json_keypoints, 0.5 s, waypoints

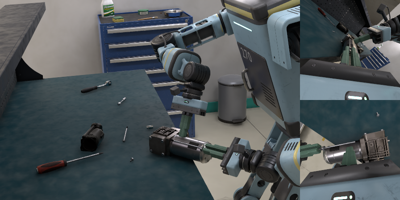R 373 83 86, 32 30 -90, 71 -70 2, 0. L 314 183 68, 70 -71 2, -63 -61 49, 8. Base. Camera 655 1385 697, -13 -93 -34, -99 15 -5
{"right": {"points": [334.8, 47.3, 193.5, 366.0, 90.0, 85.4, 380.2, 76.0, 85.8]}, "left": {"points": [229.7, 268.1, 66.2, 305.4, 174.4, 74.9, 322.7, 191.2, 61.5]}, "base": [0.0, 0.0, 0.000]}

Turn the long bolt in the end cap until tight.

{"right": {"points": [336.0, 48.1, 184.1, 366.2, 90.1, 75.4, 380.5, 76.1, 75.8]}, "left": {"points": [232.0, 270.3, 62.7, 313.6, 182.6, 74.2, 319.1, 187.5, 55.6]}, "base": [0.0, -0.1, 0.000]}
